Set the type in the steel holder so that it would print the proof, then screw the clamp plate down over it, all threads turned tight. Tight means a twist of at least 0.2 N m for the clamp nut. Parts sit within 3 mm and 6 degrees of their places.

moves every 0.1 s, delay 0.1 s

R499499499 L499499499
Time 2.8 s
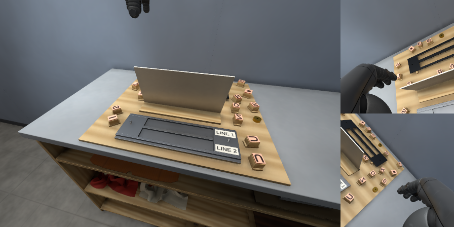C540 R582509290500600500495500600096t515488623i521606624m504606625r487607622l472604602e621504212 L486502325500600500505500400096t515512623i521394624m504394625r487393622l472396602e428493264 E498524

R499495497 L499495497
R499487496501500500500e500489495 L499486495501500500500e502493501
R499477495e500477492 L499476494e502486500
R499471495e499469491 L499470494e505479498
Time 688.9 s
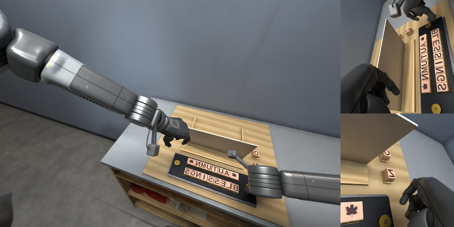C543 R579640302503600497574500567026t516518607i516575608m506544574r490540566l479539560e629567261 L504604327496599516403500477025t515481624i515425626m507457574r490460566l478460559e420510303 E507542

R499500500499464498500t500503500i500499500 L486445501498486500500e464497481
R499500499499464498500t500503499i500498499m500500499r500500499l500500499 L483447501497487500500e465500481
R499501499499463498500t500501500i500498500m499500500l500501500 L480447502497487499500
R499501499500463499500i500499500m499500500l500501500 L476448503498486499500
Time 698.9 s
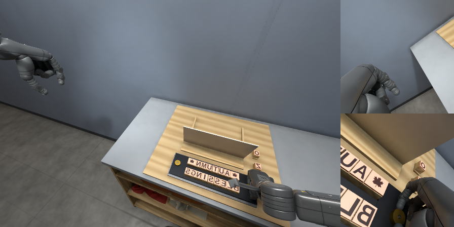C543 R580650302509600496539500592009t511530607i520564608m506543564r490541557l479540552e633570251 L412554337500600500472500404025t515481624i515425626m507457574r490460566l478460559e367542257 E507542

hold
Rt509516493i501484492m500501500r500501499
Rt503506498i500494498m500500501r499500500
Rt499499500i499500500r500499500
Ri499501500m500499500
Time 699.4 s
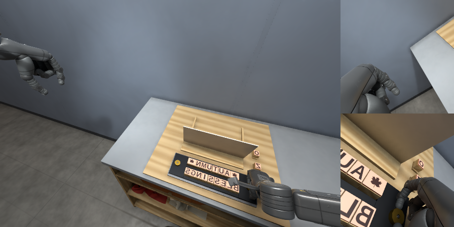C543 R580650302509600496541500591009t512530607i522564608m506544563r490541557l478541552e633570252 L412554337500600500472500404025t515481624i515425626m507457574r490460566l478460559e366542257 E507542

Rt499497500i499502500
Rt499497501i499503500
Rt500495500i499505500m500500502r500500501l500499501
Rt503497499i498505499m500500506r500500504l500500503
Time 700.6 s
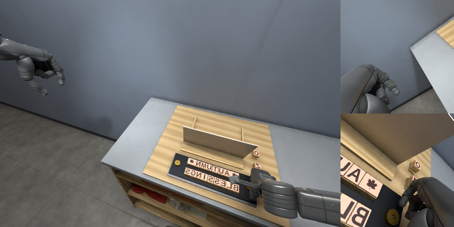C543 R580646301509599496541500591022t517521607i517572608m506543574r490540566l479539558e633568251 L412554337500600500472500404025t515481624i515425626m507457574r490460566l478460559e366542257 E507542

R484485506501495501500
R470492511501491503500
R459496515501488504500e486505533
R451499518501486504500e480507541
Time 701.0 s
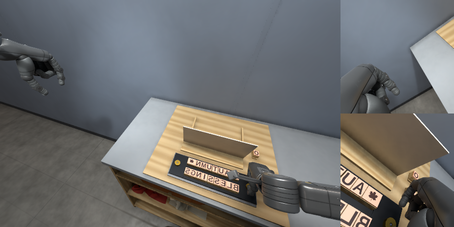C543 R573639304508600498535500594021t517522607i517571608m506543574r490540566l479539559e632567255 L412554337500600500472500404025t515481624i515425626m507457574r490460566l478460559e366542257 E507542

R448499520501486504500e476508543
R448499519501486504500e475509539
R447499519501485505500e474508536
R447499519501485505500e472507534
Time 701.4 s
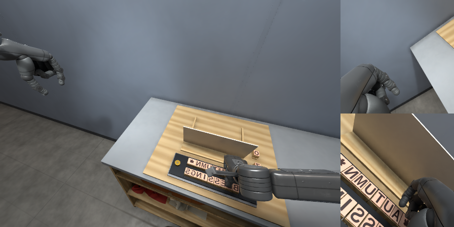C543 R550638312502600500513500599021t517522607i517571608m506543574r490540566l479539559e620571275 L412554337500600500472500404025t515481624i515425626m507457574r490460566l478460559e366542257 E507542

R448500519500485505500e470506532
R448499519500485505500e470503530
R449499519500486505500e469504527
R450500519500486505500e468503525
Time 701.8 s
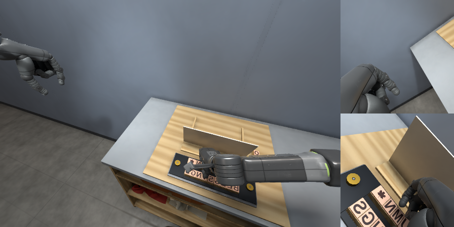C543 R527638320496600499492500600021t517522607i517571608m506543574r490540566l479539559e607573288 L412554337500600500472500404025t515481624i515425626m507457574r490460566l478460559e367542257 E507542

R454503517500487504500
R466505513500490504500
R478508507500493503500
R491506503500496502500
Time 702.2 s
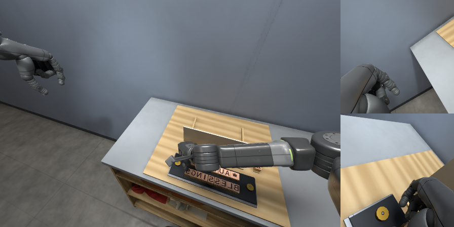C543 R511640326491600497477501597021t517522607i517571608m506543574r490540566l479539559e599574294 L412554337500600500472500404025t515481624i515425626m507457574r490460566l478460559e367542257 E507542

hold
hold
hold
hold
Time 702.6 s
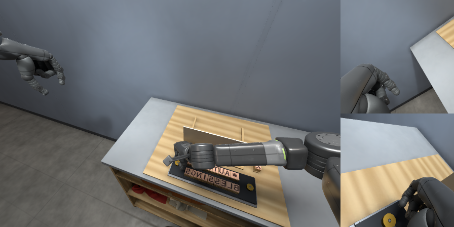C543 R508642327490599497473500596021t517522607i517571608m506543574r490540566l479539559e597576294 L412554337500600500472500404025t515481624i515425626m507457574r490460566l478460559e367542257 E507542

hold
hold
hold
R502498499
hold
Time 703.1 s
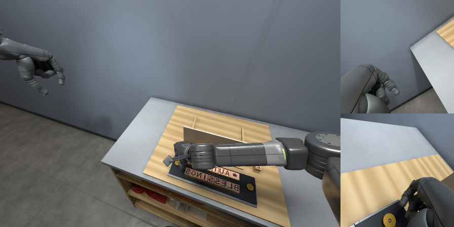C543 R508642327490599497473500596021t517522607i517571608m506543574r490540566l479539559e597576294 L412554337500600500472500404025t515481624i515425626m507457574r490460566l478460559e367542257 E507542

R501499499
hold
hold
R501507500t500501500
R500515500t500501500
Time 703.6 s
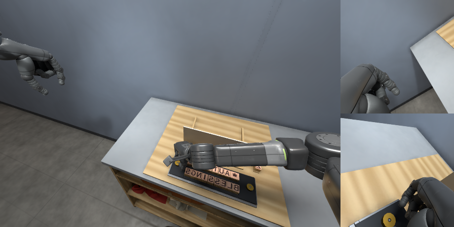C543 R508642327490599497473500596021t517522607i517571608m506543574r490540566l479539559e597576294 L412554337500600500472500404025t515481624i515425626m507457574r490460566l478460559e367542257 E507542

R500518500t500502499i500497499r500500499
R501515500t500501500i500499500r499500500e498507499
R501511499t500503499i500497499e497504500
R501507499t500501500i500500501r500500501
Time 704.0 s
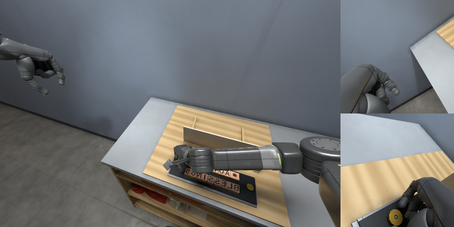C543 R508649327490599497473500596018t517523606i517570607m506543574r490540566l479539559e596579293 L412554337500600500472500404025t515481624i515425626m507457574r490460566l478460559e367542257 E507542

R501504499
Rt500501501i500498501
Rt501504500i501495500
Rt501504500i501495500
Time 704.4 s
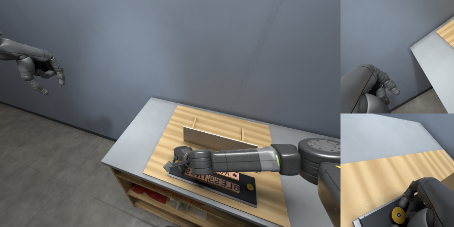C543 R508651327490599497473500596014t517526606i517567608m506543574r490540566l479539559e596581293 L412554337500600500472500404025t515481624i515425626m507457574r490460566l478460559e367542257 E507542

Rt501504500i501495500
Ri500500499
Rt500498500i500499499
Rt500505497i501491496m500500499r500500498l500501499
Rt501513494i503484492m500500497r500500497l501501498
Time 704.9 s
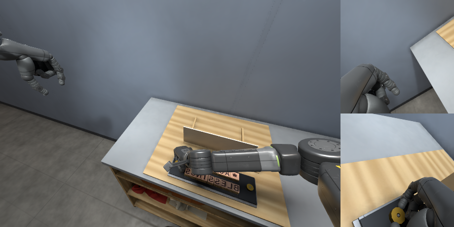C543 R508650327490599497473500596011t517529606i518565608m506543574r490540566l479539559e596581293 L412554337500600500472500404025t515481624i515425626m507457574r490460566l478460559e367542257 E507542

R501499499501502500500t502518491i504480488r500500497l501500497
R501499498501515500500i504481489m500500497r500500497l501500497
R500499498500529500500t502519491i503479488m500500497r500500497e481518503
R501499498500536500500m500500497r500500497l500500498
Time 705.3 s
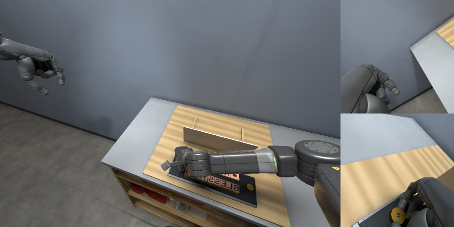C543 R508650327490599499487500599010t517529606i518564608m506543570r490540562l479539556e595582293 L412554337500600500472500404025t515481624i515425626m507457574r490460566l478460559e367542257 E507542

R501500498500538500500m500500497r500500497l500500498
R500500498500538500500m500500497l500501498e467522504
R500500498500538500500t504519490m500500497r500501497l500501498
R500500498500538500500
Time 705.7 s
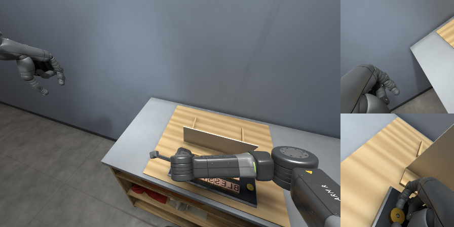C543 R508650327490599504539500592009t515530606i521564608m506543566r490540559l479540553e584591294 L412554337500600500472500404025t515481624i515425626m507457574r490460566l478460559e367542257 E507542

R500500498500536500500t505519490m500501498l500501498e466517499
R500500498500523500500i501480487m500501498r500501499
R501500499500509500500
R501500499500502500500
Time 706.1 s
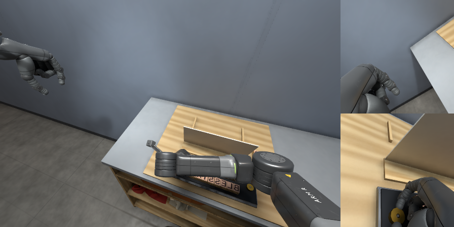C543 R509650327493599508572500569009t515530606i520564609m506544563r490541557l478541551e572598294 L412554337500600500472500404025t515481624i515425626m507457574r490460566l478460559e367542257 E507542

Rt507519490m500501499r499501499l500501500
hold
Rt503510496i500489495
Rt499500500i500499500m500499501r501499501l500499500
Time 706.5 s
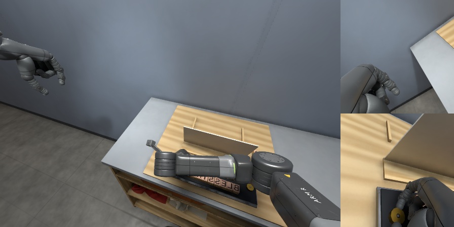C543 R508650327493599508572500569010t515530606i520564609m506545562r490542556l478542551e571598294 L412554337500600500472500404025t515481624i515425626m507457574r490460566l478460559e367542257 E507542

Rt500499500i500501500
Rt500498500i501502500
Rt500497501i500502500
Rt500497501i500503500
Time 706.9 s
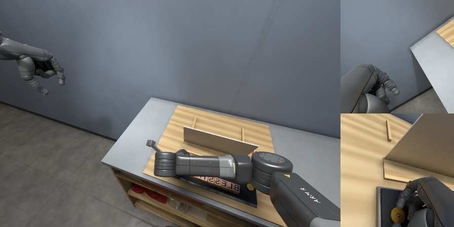C543 R509650327493599508572500569012t515528607i520566609m506544563r491541557l478541551e571598294 L412554337500600500472500404025t515481624i515425626m507457574r490460566l478460559e367542257 E507542

Rt500495500i498505499m500499504r500499502l500500502
Rt502497499i498504499m500500506r499501504l501499503
Ri498502499m500500506r499500505l501498504
Rm500500506l501499505
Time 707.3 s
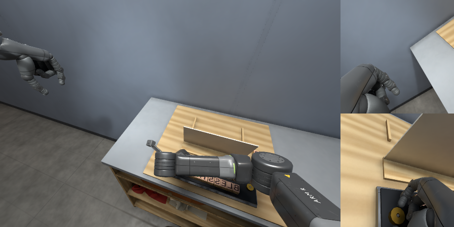C543 R508651327493599508573500569019t516524606i518571608m506544569r490541561l479540554e571598294 L412554337500600500472500404025t515481624i515425626m507457574r490460566l478460559e367542257 E507542

R501499500500489500500i499499500m500500505
R501498500500470500500r500500502l500500504
R502498501500454500500r500500502l500500502e540475502
R502498501500447500500r500500502
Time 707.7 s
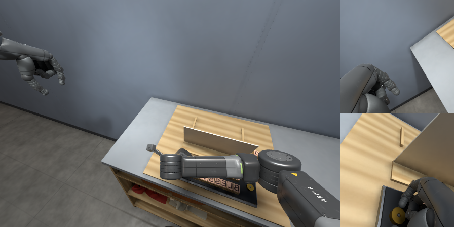C543 R508650327491599505551500586018t516524606i517570608m506544574r490541564l479539559e576596294 L412554337500600500472500404025t515481624i515425626m507457574r490460566l478460559e367542257 E507542

R501499500500447501500r500500502e543469497
R501499500500450501500
R501498500500462501500
R500499500500481501500
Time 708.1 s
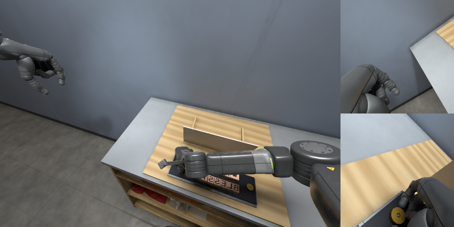C543 R508650327490600498483500599018t516524606i517570608m506544574r490541566l479539559e593584294 L412554337500600500472500404025t515481624i515425626m507457574r490460566l478460559e367542257 E507542

Rt501505500i500495500
Rr500499500
Ri501495500
Ri500499500
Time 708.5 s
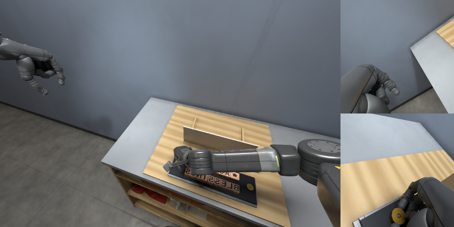C543 R508650327490599497473500596012t517528606i517566608m506544574r490540566l479539559e596581293 L412554337500600500472500404025t515481624i515425626m507457574r490460566l478460559e367542257 E507542

Rt500500499i501496498
Rt501508496i502489494m500500498r500501498l500500498
Rt501516493i503482490m500500497r500500497
Rt502518492i504482490m500500497r500500497l501500497
R501499498500506500500t502520491i504480489m500500497r500500497
